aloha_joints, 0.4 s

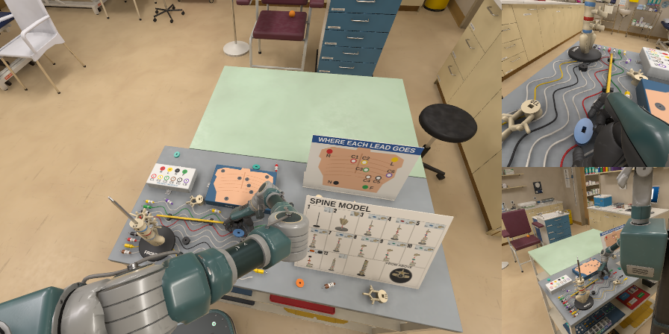R joints 22 61 -59 59 130 -69 -85, 328 -361 3, -43 25 -87, 50 87 0, 35, tips 16 12 112, 15 81 112, 6 43 74, -10 40 66, -22 39 60. Torso joints 846. Base. Camera -44 -329 969, 56 -15 -82, -33 -94 -5
[0.381, 1.060, -1.029, 1.025, 2.262, -1.199, -1.479, 0.37, 0.016, 0.012, 0.112, 0.015, 0.081, 0.112, 0.006, 0.043, 0.074, -0.010, 0.040, 0.066, -0.022, 0.039, 0.060, 0.846, 0.000, 0.000, 0.000]

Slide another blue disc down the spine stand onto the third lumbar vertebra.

[0.366, 1.040, -1.026, 1.004, 2.265, -1.190, -1.500, 0.26, 0.016, 0.020, 0.106, 0.016, 0.075, 0.108, 0.006, 0.043, 0.074, -0.010, 0.040, 0.066, -0.021, 0.039, 0.060, 0.846, 0.000, 0.000, 0.000]
